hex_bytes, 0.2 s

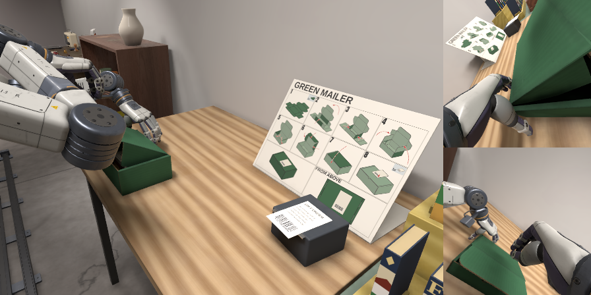R -352 235 809, 28 93 24, 69 -37 63, 0, tips 15 38 125, 21 51 126, 4 52 126, -13 53 122, -28 53 109. L -283 445 962, 7 100 -5, -86 9 51, 96, tips 15 11 123, 21 -104 125, 4 -104 125, -13 -104 122, -28 -103 103. Base. Camera 1293, 0 44 90, 100 0 0

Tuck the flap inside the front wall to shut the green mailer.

8087C084A8517FC7FEFFF804807801800800800800800800800800800800800800800800800800800800000800800800800800800800800800800800800800800800800800800
